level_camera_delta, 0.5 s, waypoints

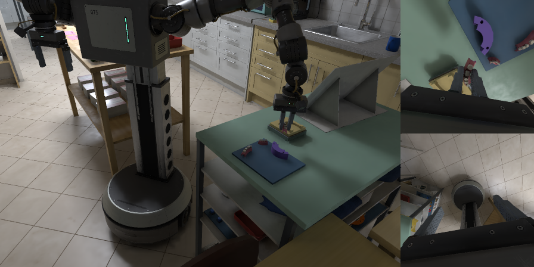R -507 355 977, 0 100 0, -94 0 34, 110. L 326 551 906, 0 100 0, -99 0 14, 17. Camera 633, 1 54 84, 100 -2 0

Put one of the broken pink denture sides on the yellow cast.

R500500500500500500500 L562500588500402500494
